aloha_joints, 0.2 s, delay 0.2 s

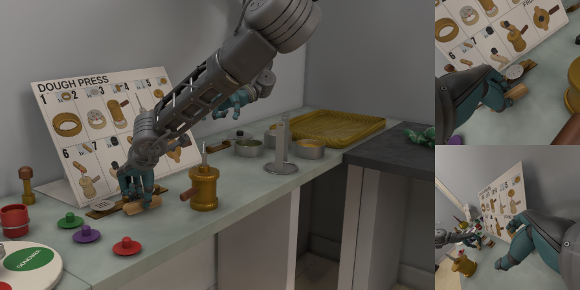R joints -40 49 -51 108 69 48 23, 150 -136 914, 43 80 -43, 88 -48 -1, 80, tips 15 -1 124, 23 94 125, 7 95 125, -10 40 66. L joints 36 37 -86 71 100 -24 -55, 414 140 779, -12 -5 -99, -43 90 1, 8, tips 16 -38 123, 23 -61 125, 5 -60 124, -10 -40 62. Torso joints 556. Base. Camera 530 1165 1215, -27 -92 -28, -96 28 1
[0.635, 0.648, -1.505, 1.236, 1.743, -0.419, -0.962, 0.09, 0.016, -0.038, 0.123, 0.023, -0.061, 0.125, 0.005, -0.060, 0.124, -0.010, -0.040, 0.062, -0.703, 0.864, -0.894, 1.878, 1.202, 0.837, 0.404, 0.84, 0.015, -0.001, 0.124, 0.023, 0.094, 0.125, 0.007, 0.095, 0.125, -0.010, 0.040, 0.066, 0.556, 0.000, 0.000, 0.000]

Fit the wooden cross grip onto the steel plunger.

[0.759, 0.766, -1.600, 1.458, 1.633, -0.436, -0.761, 0.00, 0.018, -0.056, 0.115, 0.022, -0.050, 0.121, 0.005, -0.051, 0.120, -0.010, -0.042, 0.058, -0.704, 0.864, -0.894, 1.879, 1.203, 0.837, 0.403, 0.84, 0.015, -0.001, 0.124, 0.024, 0.095, 0.125, 0.007, 0.095, 0.125, -0.010, 0.040, 0.066, 0.556, 0.000, 0.000, 0.000]
